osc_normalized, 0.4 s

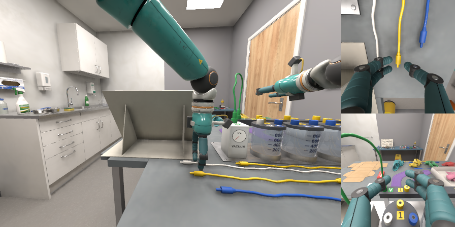R 742 -234 256, 97 17 -17, 18 -98 5, 31, tips 0 -24 145, 12 23 147, -12 24 146. L 534 15 51, 0 1 -100, -99 -13 0, 25, tips 0 21 145, 12 -20 147, -12 -20 146. Base. Camera 198 22 240, 96 24 -14, 24 -97 0

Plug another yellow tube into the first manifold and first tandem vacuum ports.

[0.000, 0.000, 0.000, 0.000, 0.000, 0.000, 0.52, 0.000, 0.000, 0.000, 0.000, 0.000, 0.000, 0.000, 0.000, 0.000, 0.008, -0.017, -0.175, -0.011, -0.001, -0.001, 0.67, 0.000, 0.007, 0.007, 0.000, -0.004, 0.001, 0.000, 0.001, 0.006, 0.000, 0.000, 0.000]
